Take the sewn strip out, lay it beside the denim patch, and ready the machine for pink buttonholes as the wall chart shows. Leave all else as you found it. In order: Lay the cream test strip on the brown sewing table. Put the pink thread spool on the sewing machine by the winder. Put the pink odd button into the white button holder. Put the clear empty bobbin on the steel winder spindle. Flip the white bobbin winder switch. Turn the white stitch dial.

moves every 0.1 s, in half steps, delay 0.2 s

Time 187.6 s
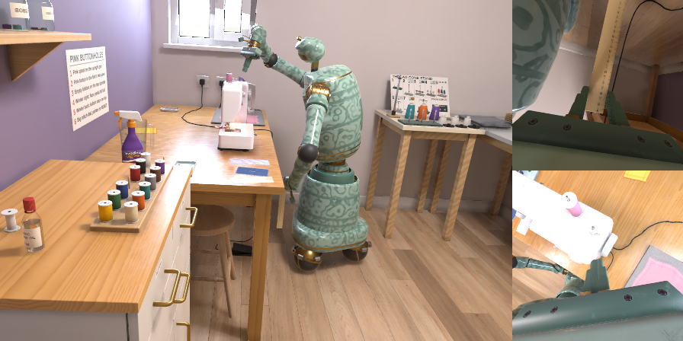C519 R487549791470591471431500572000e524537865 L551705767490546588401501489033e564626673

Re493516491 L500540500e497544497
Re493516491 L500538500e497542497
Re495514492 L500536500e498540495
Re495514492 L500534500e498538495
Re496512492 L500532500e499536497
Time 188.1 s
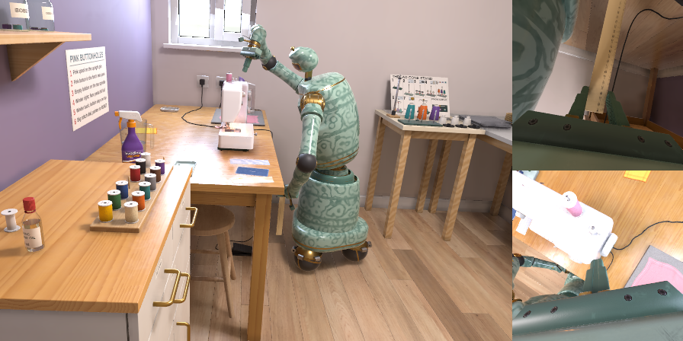C519 R487549791470591471431500572000e523541863 L551716767490546588401501488033e563638672

Re498510493 L500530500e498532499
Re498510493 L502528501e498528499
R500500500e498510493 L500526500e500526500
Re498508495 L500522500e500524500
Re500508496 L502520501e500520500
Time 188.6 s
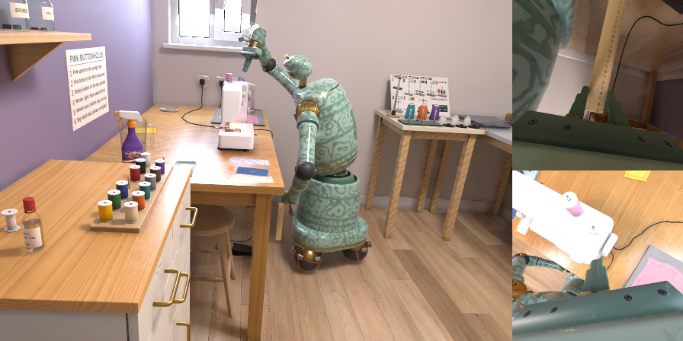C519 R487549791470591471431500572000e522544861 L551724767490546588401501488033e563646671

Re500508496 L500518500499500502500e500518500
R500502500 L500514500e500516500
L500510500e500512500
L500508500e500510500
L500506500
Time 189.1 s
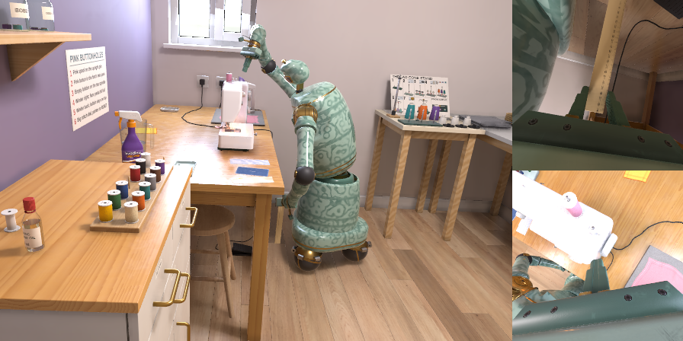C519 R487549791470591471431500572000e522545860 L550729767489546588401500488033e563650671

L500504500
hold
hold
hold
L461504513502490505500
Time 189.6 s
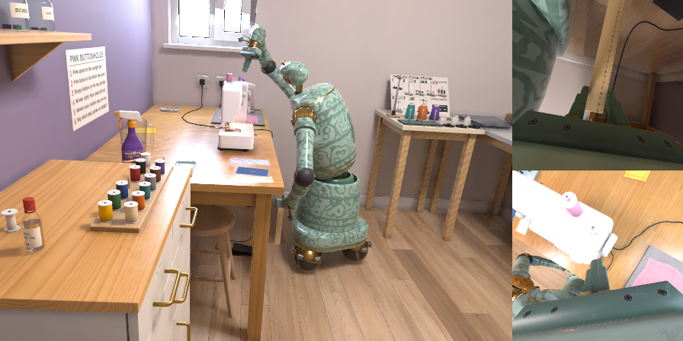C519 R487549791470591471431500572000e522545860 L550730767489546588401500488033e563651671

L423506524504478508500
L403508530503474510500
L401508529500472511500
L400508529500472511500
L401508529503472510500
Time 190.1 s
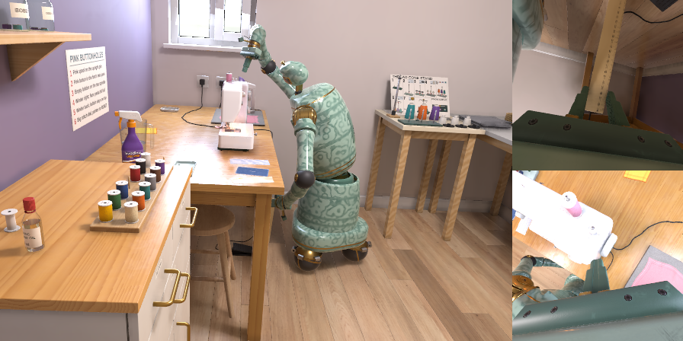C519 R487549791470591471431500572000e522546860 L532732772472543586404494472033e565657678

L401508529503472510500
L404508528501472509500
L412512525501474509500
L424520521502478507500
L448536513500486504500
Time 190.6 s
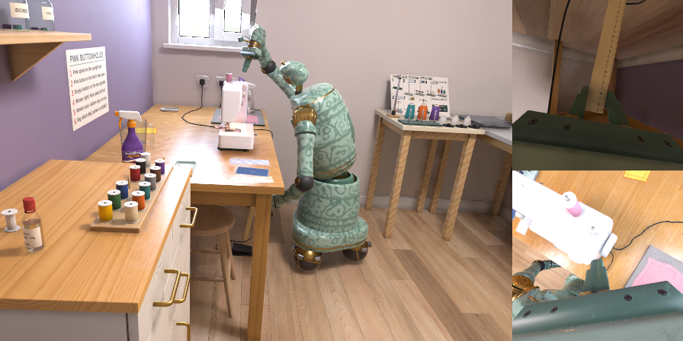C519 R487549791470591471431500572000e522546860 L507734780449538578414487450033e567667693

L470550506
L487548501
L491538501
L496532500
L498532499
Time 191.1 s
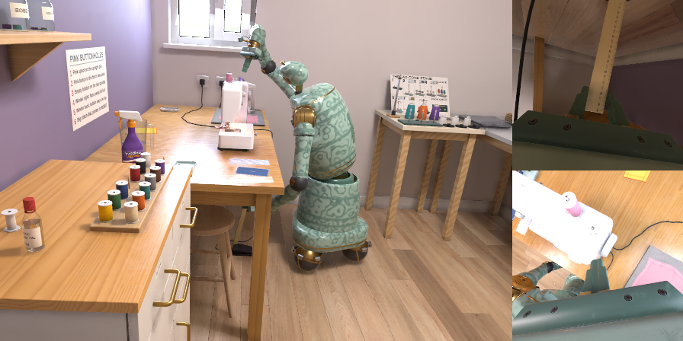C519 R487549791470591471431500572000e522546860 L499745781444536575418486445033e561671705

L498524499
hold
hold
hold
hold
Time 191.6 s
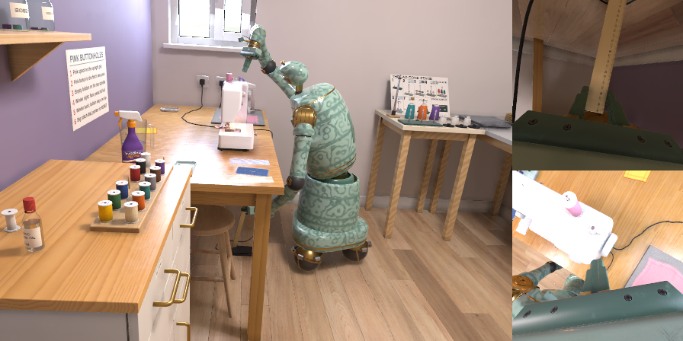C519 R487549791470591471431500572000e522546860 L498748782443535575418485445033e559672709

hold
hold
hold
hold
hold
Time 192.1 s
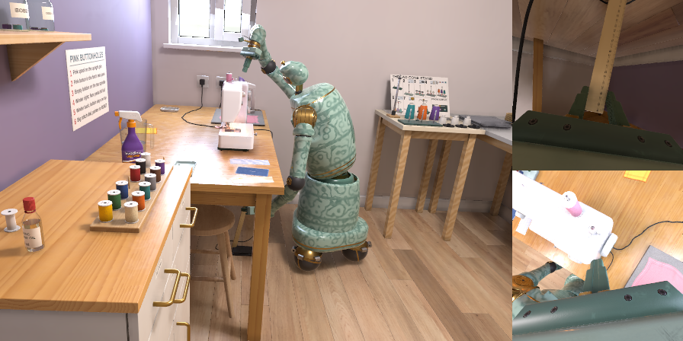C519 R487549791470591471431500572000e522546860 L498748782443535575418485445033e559672709

hold
hold
hold
hold
hold
